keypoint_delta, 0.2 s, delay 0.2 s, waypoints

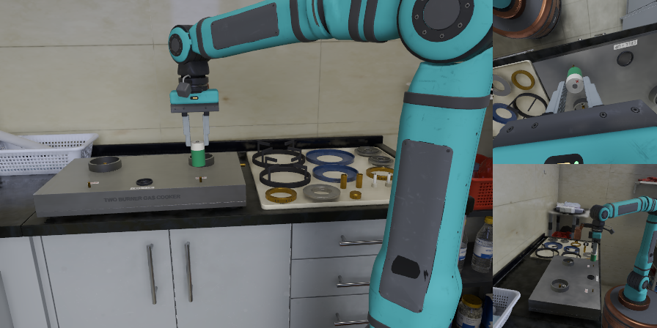R -123 226 909, 0 100 0, -99 1 -10, 32. Camera 402, 0 30 95, 100 2 0

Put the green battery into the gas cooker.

R362526492490500499510500501
